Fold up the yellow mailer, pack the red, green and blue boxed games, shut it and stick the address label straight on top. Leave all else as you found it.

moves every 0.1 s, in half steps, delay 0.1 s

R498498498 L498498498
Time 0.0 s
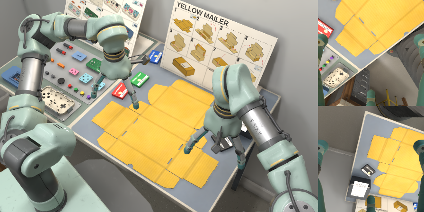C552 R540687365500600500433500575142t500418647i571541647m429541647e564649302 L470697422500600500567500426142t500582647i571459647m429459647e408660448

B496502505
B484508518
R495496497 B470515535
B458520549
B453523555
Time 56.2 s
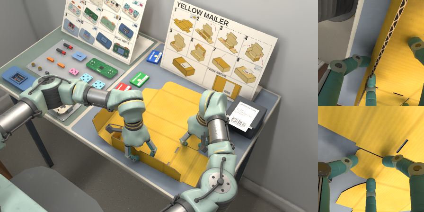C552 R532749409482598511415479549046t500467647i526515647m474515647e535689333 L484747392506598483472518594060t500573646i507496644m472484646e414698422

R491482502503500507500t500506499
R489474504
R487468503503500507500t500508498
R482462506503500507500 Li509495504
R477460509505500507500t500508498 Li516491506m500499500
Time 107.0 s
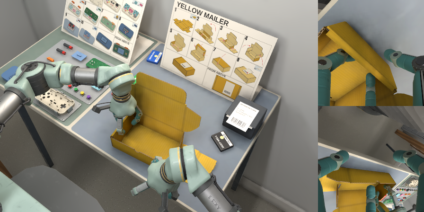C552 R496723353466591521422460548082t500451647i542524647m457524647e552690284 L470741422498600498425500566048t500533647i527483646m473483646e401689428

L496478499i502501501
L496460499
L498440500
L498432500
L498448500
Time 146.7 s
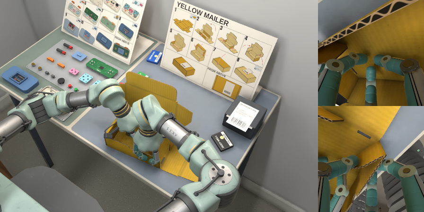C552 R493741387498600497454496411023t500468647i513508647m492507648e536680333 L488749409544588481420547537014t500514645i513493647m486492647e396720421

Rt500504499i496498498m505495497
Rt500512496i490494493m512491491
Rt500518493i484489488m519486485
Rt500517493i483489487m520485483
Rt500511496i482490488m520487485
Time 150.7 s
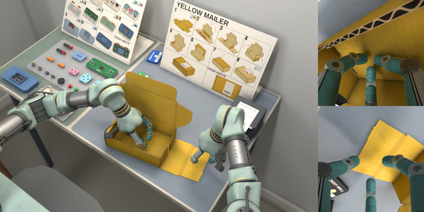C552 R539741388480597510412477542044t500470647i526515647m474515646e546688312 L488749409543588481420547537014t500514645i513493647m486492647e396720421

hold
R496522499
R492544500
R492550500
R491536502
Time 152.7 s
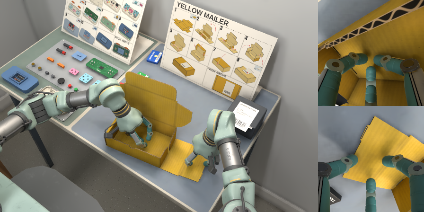C552 R534748390480598510412478542046t500467648i526515647m474515646e545692314 L488749409543588481420547536014t500514645i513493647m486492647e396720421

R489468504503498507500t500506498
R485464505503498507500t500507498
R480462508503498507500t500508498
R473460511503500507500t500509498
R466460513504500509500
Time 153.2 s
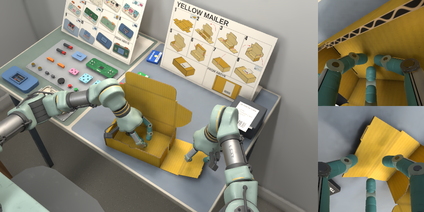C552 R533741390477597511413474541046t500466648i526515647m474515646e546690313 L488749409543588481420547536015t500514645i513493647m486492647e396720421

R460462516504500509500t500510497
R457468517504498509500t500511497
R464480515502498509500t500511497
Lt500523507
Rt500506499 Lt500522507
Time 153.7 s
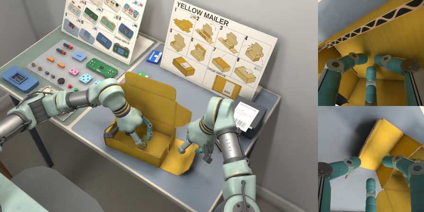C552 R527734393472595514414469541041t500474645i526515647m474515646e545687315 L488749409543588482420547537015t500514645i513493647m486492647e396720421

Rt500502500
R494504501t500499501
Rt500496502
Rt500494502
Rt500493503
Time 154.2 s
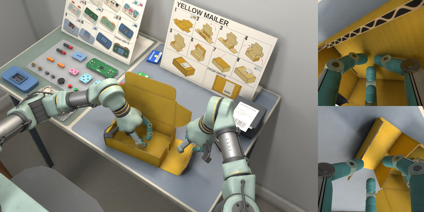C552 R527734393471595514414468541039t500477644i526515647m474515646e545687316 L488749409543588481420547537015t500514645i513493647m486492647e396720421

Rt500493503
Rt500494502 Lt500521508
Rt500495502
hold
Lt500522507
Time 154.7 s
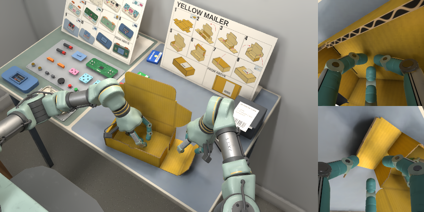C552 R527733393472595514414469541045t500468647i526515647m474515646e545687316 L488749409543588482420547536014t500514646i513493647m486492647e396720421

hold
hold
Rt500502500
Rt500503499 Lt500522506
R494498501504498509500t500504499
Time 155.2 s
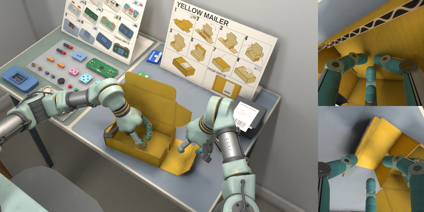C552 R527734393472595514414469541046t500466648i526515647m474515646e545687316 L488749409543588482420547536014t500514646i513493647m486492647e396720421

R498484498510498521500t500504499
R519488490509500523500t500504499
R546504477506500511500t500503500
R560532470500500498500t500501500 Lt500522507
R558556470496500491500t500499500
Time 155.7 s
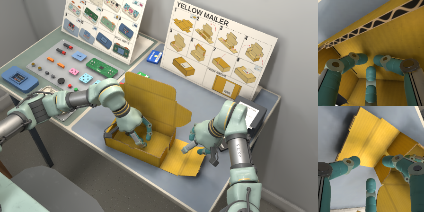C552 R531733391463591518417459539043t500471646i526515647m474515646e546689312 L488749409543588481420547536014t500514645i513493647m486492647e396720421

R543570479
R527574487495500493500
R509556496
R494530501
R480508508e493516513
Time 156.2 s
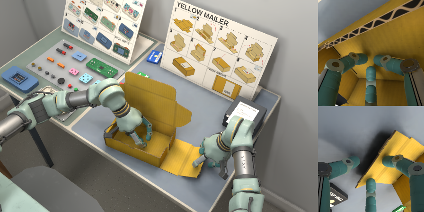C552 R539747387468593515415464540044t500470646i526515647m474515646e547694309 L488749409543588481420547536014t500514645i513493647m486492647e396720421

R466500513
R462486516502500502500
R464464517503500505500
R466446517503500507500
R464436517503500507500
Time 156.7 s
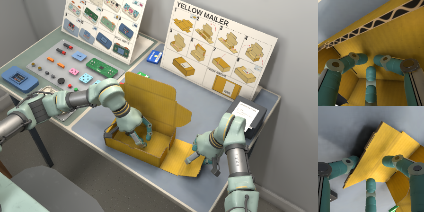C552 R533745390466593516416463539044t500470646i526515647m474515646e546696311 L488749409543588481420547536014t500514645i513493647m486492647e396720421

R459436518504500509500
R459436518504500509500
R453442520t500501500
R441450526501500504500
R432464530t500502500
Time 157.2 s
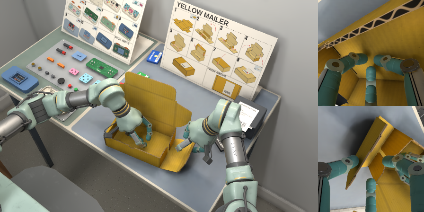C552 R524731394461590518418457539045t500469647i526515647m474515646e545691314 L488749409543588481420547536014t500514645i513493647m486492647e396720421

R430474532500500498500
R427486533497500493500t500503500
R425496533496500489500
R430508532494500489500
R436518529494500489500
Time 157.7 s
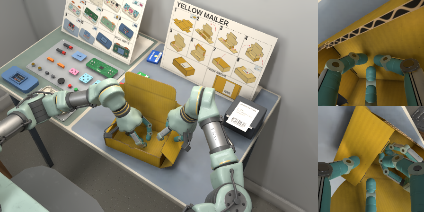C552 R508727402465592517417461539044t500471647i526515647m474515646e541688323 L488749409543588481420547536014t500514645i513493647m486492647e396720421

R455518521495500493500
R475512511
R505492497502500502500
R532470482504500509500t500499500
R555456473507500514500t500498500
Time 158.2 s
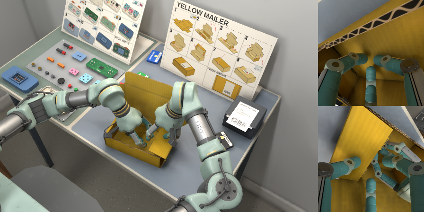C552 R502729405468594515415465540042t500472647i526515647m474515646e537688330 L488749409543588481420547536014t500514645i513493647m486492647e396720421

R569454466508500518500
R557444465t500498500 Lt500522507
R534426466501500504500
R509428475499500496500
R499454487t500501500
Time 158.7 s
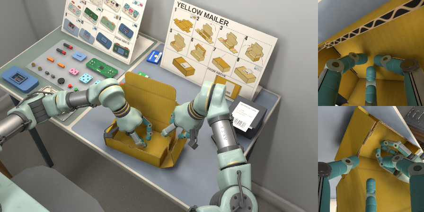C552 R513716398461590518418457538044t500469647i526515647m474515646e543684320 L488749409543588481420547536014t500514645i513493647m486492647e396720421

hold
R498496500
hold
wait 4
R500500502
hold
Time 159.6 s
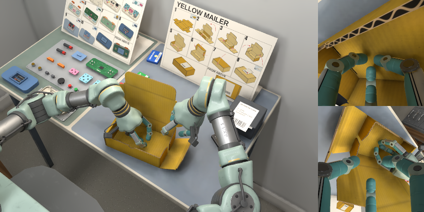C552 R513713396462591518418458539044t500470647i526515647m474515646e544680319 L488749409543588481420547536014t500514645i513493647m486492647e396720421

hold
R498498500
hold
R508504493502500502500
R544524475510500508500
R583548455520498512500
R609564440523498515500
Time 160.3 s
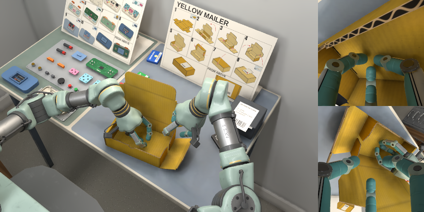C552 R515714396461590519418456538044t500470647i526515647m474515646e545682317 L488749409543588481420547536014t500514645i513493647m486492647e396720421

R603574442523498515500
R572590458516500512500
R535598479509500506500
R498586500
R470554514
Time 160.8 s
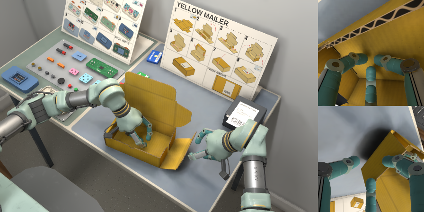C552 R534732385452582532423443530044t500470647i526515647m474515646e549695299 L488749409543588482420547536014t500514645i513493647m486492647e396720421

R447514525500500500500
R436482529502500500500
R432464530502500502500
R430462532501500504500
R429470534503500507500
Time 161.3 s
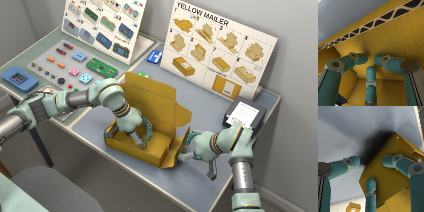C552 R525736390451581532424442529043t500470647i526514646m474515646e548700302 L488749409543588481420547536014t500514645i513493647m486492647e396720421

R427482533e483520539
R430498532i501502500e482524537
R437510527500500500500
R452520522494502489500i501502501
R466526515490502479500i502504502
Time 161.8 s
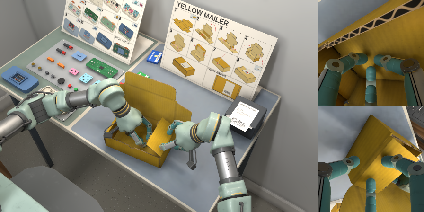C552 R510733397449579533425440528042t500470647i525513645m474515646e545703309 L488749409543588481420547536014t500514645i513493647m486492647e396720421

R480520508492502480500
R491512502i503501502 Lt500521508
Ri503499501
hold
Ri503498501
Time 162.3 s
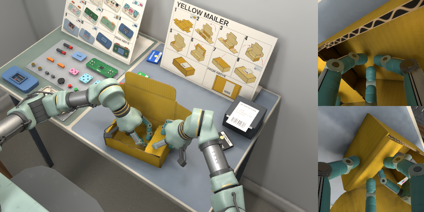C552 R506736399458585530420449532044t500470647i525518647m474515646e543701314 L487749409543588481420547536014t500513645i513493647m486492647e396720421

R498504500498500498500i504497501
R496510501494500489500 Lt500522507
R493514503490502479500i504497500
R491520504485502474500i503497500 Lt500522506
R493522505484504472500
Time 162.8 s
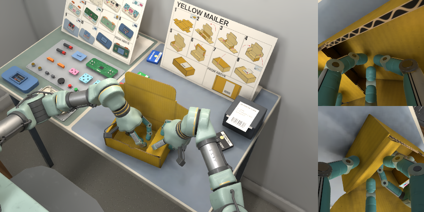C552 R506737399462588528418454533045t500470647i526516647m474515646e543700316 L487749409543588481420547536014t500513646i513493647m486492647e396720421

R493526505484504472500i501497500
R493526503481502473500
R495522503479502475500
R495520503476502476500
R497518503478502477500t500502499i499498499
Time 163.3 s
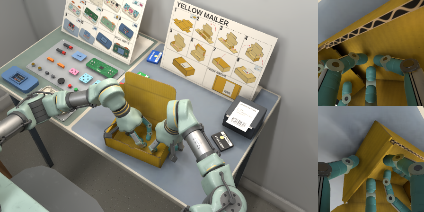C552 R505743400482597516411477540046t500469647i528515647m474515646e540694325 L488749409543588481420547536014t500514645i513493647m486492647e396720421

R500520502478500477500
R504522499480500479500
R509522498483500484500
R509514496t500501500i498499500m502500500
Rt500499500i499499500m500500501
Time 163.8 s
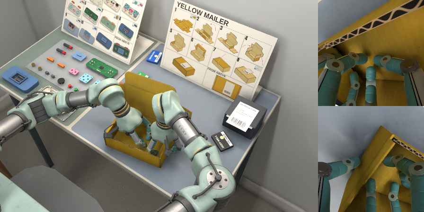C552 R505747400498600500410498542044t500471646i527515646m474515646e534688335 L488749409543588481420547536014t500513645i513493647m486492647e396720421

Lt500523507
R502502498500500498500
R502502498t500500501i499497500
Ri499496500m499498500
Rt500504500i496495500m504495499
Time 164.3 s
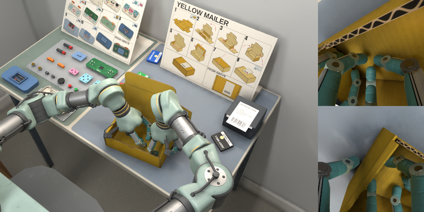C552 R506748400499600498410500543045t500470646i526517646m474516647e533688336 L488749409543588481420547536014t500514645i513493647m486492647e396720421

Rt500505500i496496500m504496500 L497518497
R505504497t500505500i496496500m505496500 Lt500523508
Rt500505500i495496499 L497516497
R507504495t500505500i495495499m506495499
Rt500505500i495495499m506495499
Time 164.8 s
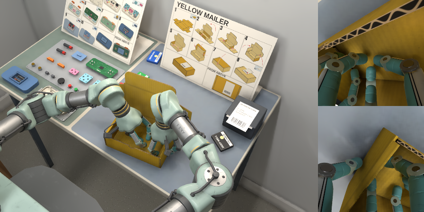C552 R506748400500600499410500543038t500476647i524515647m476515648e533688335 L487749409543588481420547536014t500513645i513493647m486492647e396720421

R507504497t500499500i495495499 L497518497t500524507
R505506497i494495499m506494499
Rm507494499 L497516497
R505502495i494495499 L497518497
Ri494495499m507494499
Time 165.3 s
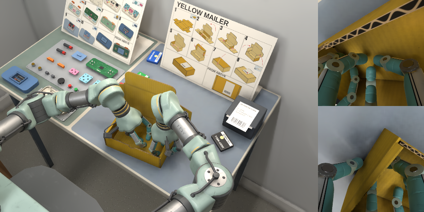C552 R506749399500600499409500542033t500476647i521514648m480514648e533689335 L487749409543588481420547536014t500513645i513493647m486492647e396720421

Ri494495499m507493498
R507502497i494494499m508493498 L497516497t500525508
R507500497i494494499m508493498
Ri493494499m508493498 L497518497
R505500497i493493498m508492498 L497516497
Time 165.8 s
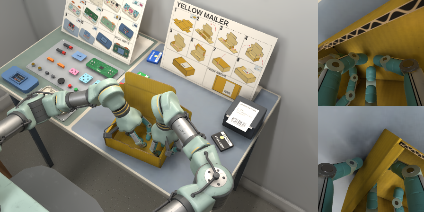C552 R507749399500600499409500542029t500476647i518513648m483513649e534689335 L487749409544588481420547536014t500513645i513493647m486492647e396720421

R505502497i492493498m509492498 L497514497
Ri492492498m509492498 L497502497
Ri492493498m509491497 L497488497t500525507
Ri492493498m510491497 L497478497
Ri491492498 L497470497
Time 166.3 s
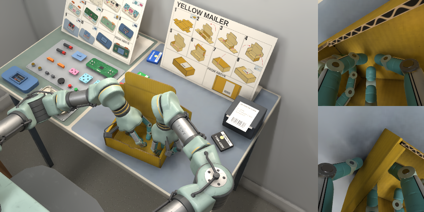C552 R507749399499600499409500542023t500476647i514511649m488511650e534689335 L488748409543588481420547536017t500517647i513493647m486492647e396719421

L497462497t500513503
Rt500503499i496495497m505494496 L497448497t500505501
Rt500517493i481487486m520486485 L492420500t500489498
Rt500529485i469480471m532479470 L484406499502506500500t500482496
Rt500535479i464478461m537477459 L481418484509524504500t500484495
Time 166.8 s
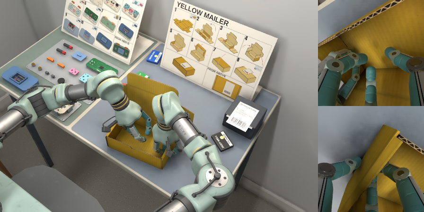C552 R507749399500600498410500543012t500475647i507505647m494505647e534689335 L487739409542588481419547536027t500533651i513493647m486492647e397713424

Rt500531481i465480463m536478461 L481448463517544508500t500490497
Rt500528483 L483474445523560509500t500496498
Rt500527484m535480463 L483488435525568509500
L482494433525572509500
L482498431524574511500
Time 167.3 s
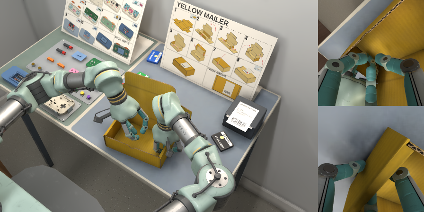C552 R507749399500600499410500543003t500482644i506502645m496502646e534689335 L483728401532593480434537565016t500516647i513492647m486492647e401700427

L482498431524574511500
L482496431527574510500
L482496431527572510500
L482496431527572510500
L482496431525572509500
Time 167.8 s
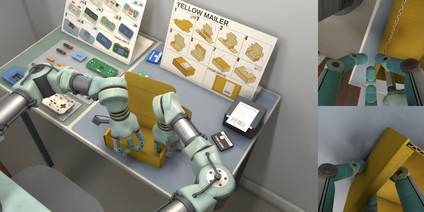C552 R507749399499600499410500543003t500482644i506502645m496502646e534689335 L479727386514598486480516597016t500516646i513492647m486492647e410688425

L482496431525574509500e558454470
L480498430526574512500
L481498435525568509500
L487498456517544506500
L493496478507520504500
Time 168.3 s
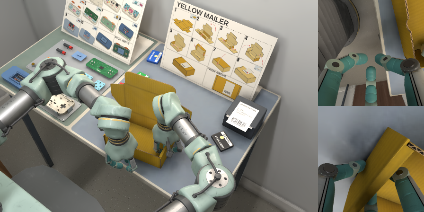C552 R507750399499600499410500543003t500482644i506502645m496502646e534689335 L475727372503600502535497594016t500516646i513492647m486492647e423676418

hold
hold
hold
L498498500
hold
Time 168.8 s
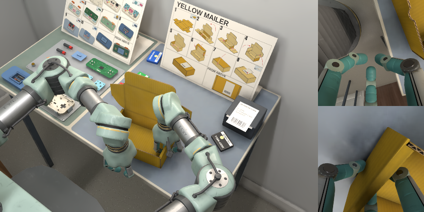C552 R507750399499600499410500543003t500482644i506502645m496502646e534689335 L474727369501600505543495590016t500516646i513492647m486492647e425674416

R497496497
hold
hold
R498496498
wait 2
L498498498t500501500i501499500
L508498493t500509500i509495500m492495500
L517500489t500518500i516491500m485491500
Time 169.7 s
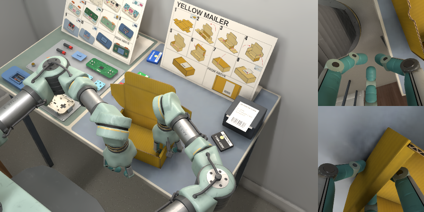C552 R507749399499600499410500543003t500483644i506502645m496502646e534689334 L474727369501600505543495590016t500516646i514492647m486492647e425674416

L523502487t500524500i521488500m479488500
L524502485t500526500i524486500m476486500
L524502485t500526500i524486500m475486500
L524500485t500526500i525486500m475486500
L525502487500498498500t500524500i524486499m476486499
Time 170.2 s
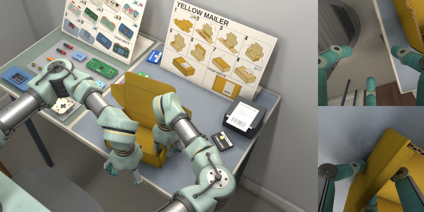C552 R507749399499600499410500543003t500483644i506502645m496502646e534689334 L479728366501600505543495590080t500549647i541476647m459476647e430674413

L527502489t500515500
L528504494t500509499m491495499
L531504497
L533506501
L534508505t500501500
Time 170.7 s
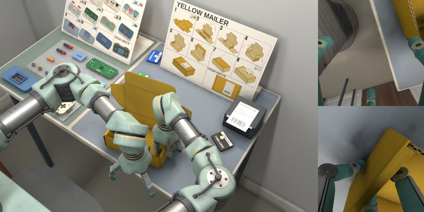C552 R507749399499600499410500543003t500483644i506502645m496502646e534689334 L486729365501600505542495591133t500574646i565463646m435463646e434675409

L533508509
L530506515
L524502522
L519500527
L510498521
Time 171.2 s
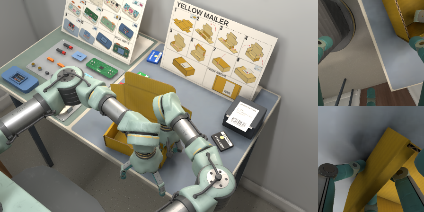C552 R507749399499600499410500543003t500483644i506502645m496502646e534689334 L493731367501600505542495591134t500575646i565463646m435463646e437675407

hold
hold
hold
L496504499
L494512499
L494518499
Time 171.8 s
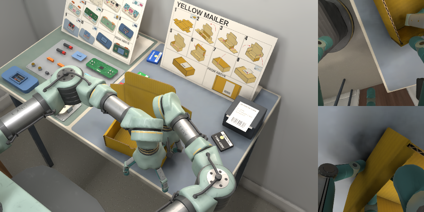C552 R507749399499600499410500543003t500483644i506502645m496502646e534689334 L495731370502600505542495591134t500575646i565463646m435463646e437675407

L497516497
L496514499
L496516499
L496518501498500502500
L496522501
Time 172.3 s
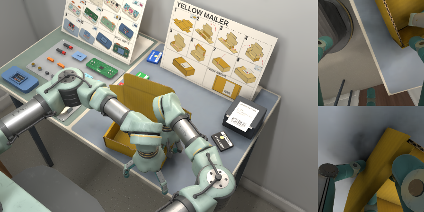C552 R508750399499600499410500543002t500483644i506502645m496502646e534689334 L495735369502600506542494590134t500575646i565463646m435463646e437677407

L496526501t500500501
L496530501
L495532503t500498502
L497534505
L497532505t500495502
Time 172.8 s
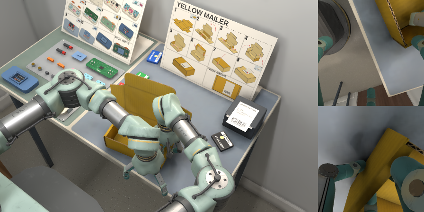C552 R508750399500600499410500543002t500483644i505502645m496502646e534690334 L495736369505599509542489590136t500578645i565463646m435463646e437678407

hold
Lt500492503
Lt500490504
Lt500489504
Rt500520489i472485475m529484474 Lt500487504
Rt500507497i489494493m511494493 L495528503t500486504
